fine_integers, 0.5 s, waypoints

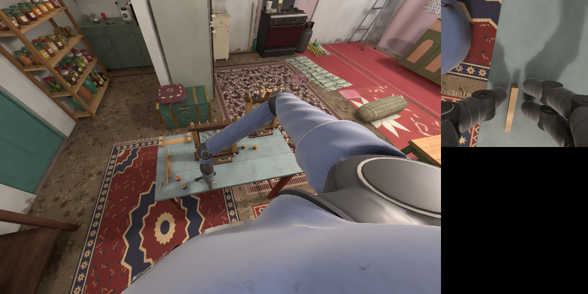R 524 -119 24, 5 0 -100, 100 -5 5, 18, tips 0 -21 177, 15 19 178, -15 19 178. Base. Head -23 53. Camera 124 -35 995, 54 -23 -81, -40 -92 0
52363,-11865,2386,22473,21374,565,1753,0,-2084,17687,1517,1906,17801,-1517,1932,17773,0,0,0,-4066,9333

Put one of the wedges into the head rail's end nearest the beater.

52359,-11898,2361,22449,21341,615,88,0,-1130,17677,1517,997,17808,-1517,1204,17776,1,-3,1,-4050,9329
